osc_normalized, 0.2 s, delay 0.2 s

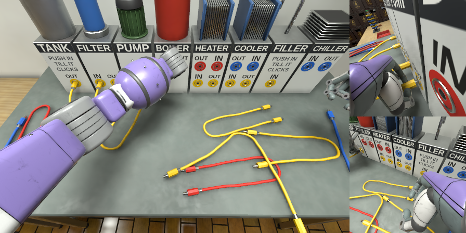R 419 -403 192, -26 42 -87, 96 17 -21, 16, tips 17 25 106, 17 69 108, 7 44 74, -10 41 66. L 636 108 42, 34 -1 -94, -3 -100 0, 2, tips 17 -34 105, 18 -59 108, 6 -45 63, -10 -43 56. Base. Head 0 52. Camera 142 0 501, 62 0 -79, 0 -100 0

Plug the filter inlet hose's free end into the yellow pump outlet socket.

[0.000, 0.000, 0.000, 0.000, 0.000, 0.000, 0.66, 0.000, 0.000, 0.000, 0.000, 0.000, 0.000, 0.000, 0.000, 0.000, 0.000, 0.000, 0.000, 0.036, -0.025, 0.004, 0.001, -0.004, -0.001, 1.00, 0.000, 0.000, 0.000, 0.000, 0.000, 0.000, 0.000, 0.000, 0.000, 0.000, 0.000, 0.000, 0.000, 0.000, 0.000, 0.000, 0.000]
